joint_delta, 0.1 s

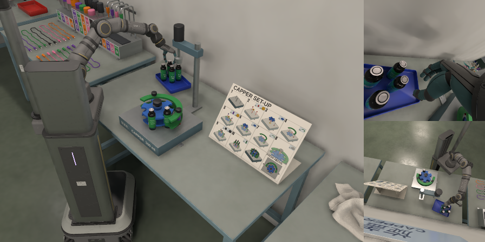R joints 31 52 -26 64 -15 49 69, 406 -474 168, -1 1 -100, -27 -96 -1, 34, tips 13 16 104, 20 63 105, 5 63 105. Torso joints 586. Base. Camera -1281 -448 1082, 77 -5 -63, -5 -100 1

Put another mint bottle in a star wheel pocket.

R519561522428506480472501t500500500i500501500m500500500 B500500500
